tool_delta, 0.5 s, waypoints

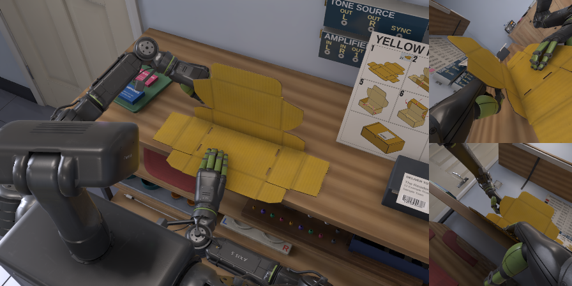R -65 962 707, 14 57 81, 9 -82 57, 96, tips 15 -13 123, 21 108 123, 4 108 125, -13 107 121, -28 104 102. L -69 872 895, 40 92 2, -83 35 43, 0, tips 32 -78 94, 30 -105 123, 5 -40 64, -10 -38 59, -22 -37 54. Base. Camera 1704, -4 76 65, 100 6 0

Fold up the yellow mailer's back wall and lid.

R501509491502500500500t500500500i501502498m500490501r500499500l500500500 L512558446507478498500t501500501i498495499m500500501r500500500l500500501 B500500500
